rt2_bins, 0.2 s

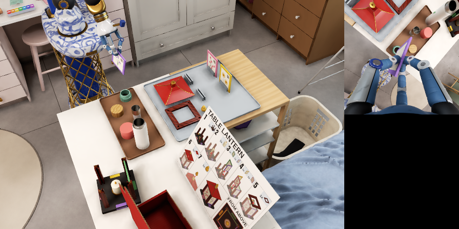R 501 105 264, 43 10 -90, 25 -97 1, 1, tips 0 -11 146, 5 4 146, -6 4 145. Base. Camera 1686 -167 1195, -60 26 -75, 45 89 -4

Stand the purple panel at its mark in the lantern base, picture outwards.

0 114 104 133 131 128 126 246 128 128 128 128 128 128 128 128 128 128 128 128
